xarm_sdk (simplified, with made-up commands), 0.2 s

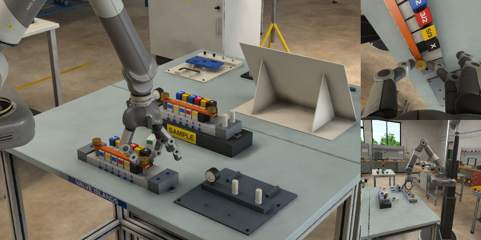R 466 -88 93, 0 0 -100, 100 -7 0, 26, tips 0 -26 176, 30 95 176, 0 23 178, -30 95 176. Base. Camera -142 -1549 938, 41 81 -42, 89 -46 -2
arm.set_servo_cartesian([465.9, -87.9, 93.4, -179.9, 0.1, 86.2])
arm.set_gripper_position(144)
arm.move_thumb(0.0, -26.5, 175.9)
arm.move_index(30.3, 95.1, 176.5)
arm.move_middle(0.0, 22.7, 177.7)
arm.move_ring(-30.3, 95.2, 176.3)
base.move(0.0, 0.0, 0.0)

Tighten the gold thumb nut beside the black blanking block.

arm.set_servo_cartesian([465.9, -87.5, 92.8, -179.8, 0.1, 85.9])
arm.set_gripper_position(186)
arm.move_thumb(0.0, -31.4, 175.9)
arm.move_index(30.3, 99.1, 174.5)
arm.move_middle(0.0, 27.7, 177.8)
arm.move_ring(-30.3, 99.2, 174.3)
